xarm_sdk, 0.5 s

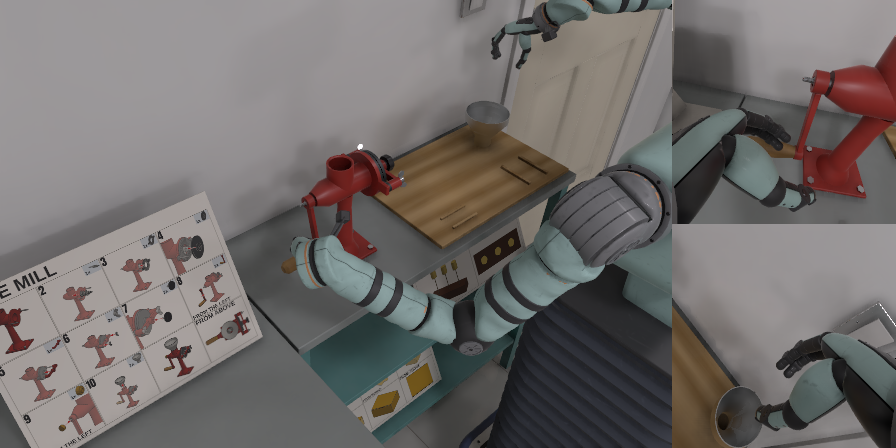R 542 -207 1112, 10 0 -100, 98 16 10, 44, tips 12 11 104, 20 68 105, 5 67 105. L 451 402 952, 18 -76 -62, -89 -40 23, 54, tips 13 -6 104, 20 -73 105, 6 -73 105. Base. Camera -228 931 1779, 58 -47 -67, -63 -77 0
right.set_servo_cartesian([541.6, -206.9, 1111.7, 174.4, 1.1, 99.3])
right.set_gripper_position(462)
right.move_thumb(12.4, 11.3, 104.3)
right.move_index(19.5, 67.9, 104.9)
right.move_middle(5.5, 67.5, 105.0)
left.set_servo_cartesian([450.6, 401.6, 952.0, 160.0, -48.5, -50.4])
left.set_gripper_position(569)
left.move_thumb(12.5, -6.4, 104.4)
left.move_index(20.3, -72.8, 105.2)
left.move_middle(5.9, -73.0, 105.2)
base.move(0.0, 0.0, 0.0)

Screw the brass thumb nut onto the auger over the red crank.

right.set_servo_cartesian([541.6, -207.1, 1111.7, 174.4, 1.1, 99.3])
right.move_middle(5.5, 68.0, 104.9)
left.set_servo_cartesian([427.2, 352.3, 925.3, 171.4, -30.1, -57.4])
left.set_gripper_position(574)
left.move_thumb(12.6, -6.2, 104.4)
left.move_index(20.3, -72.7, 105.2)
left.move_middle(5.8, -73.6, 104.7)
